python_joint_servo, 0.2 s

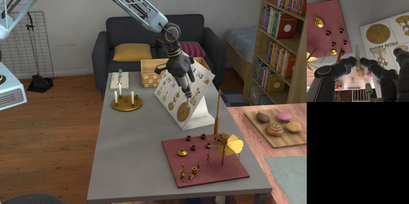R joints 45 43 19 93 -25 29 -64, 756 -425 220, 29 -16 -94, 62 78 6, 6, tips 0 -16 175, 30 95 176, 0 14 177, -30 96 175. Torso joints 587. Camera -63 -1254 798, 53 70 -48, 79 -61 -2
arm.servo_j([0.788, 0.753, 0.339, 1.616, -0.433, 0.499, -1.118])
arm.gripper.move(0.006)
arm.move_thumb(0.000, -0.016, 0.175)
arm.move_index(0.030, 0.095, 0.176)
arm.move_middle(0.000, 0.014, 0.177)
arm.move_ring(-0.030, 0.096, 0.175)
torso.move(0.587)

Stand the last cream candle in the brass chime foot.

arm.servo_j([0.730, 0.727, 0.325, 1.697, -0.452, 0.441, -1.085])
arm.gripper.move(0.000)
arm.move_thumb(0.000, -0.004, 0.170)
arm.move_index(0.030, 0.094, 0.176)
arm.move_middle(0.000, -0.004, 0.169)
arm.move_ring(-0.030, 0.095, 0.176)
